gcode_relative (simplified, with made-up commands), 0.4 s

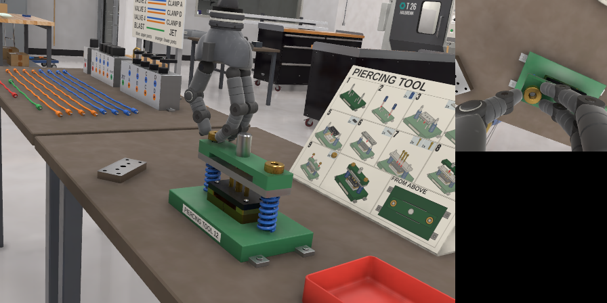R 786 -173 152, 0 1 -100, 48 -88 0, 28, tips 0 -26 176, 15 24 178, -15 24 177. Base. Camera 427 -1002 360, 41 87 -27, 91 -40 10

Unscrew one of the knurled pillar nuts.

G91 G1 X1.6 Y0.3 Z0.3 A-0.1 B0.2 C-43.3 S31.0
M100 (thumb) 0.0 -1.1 0.1
M100 (index) 0.0 1.3 0.1
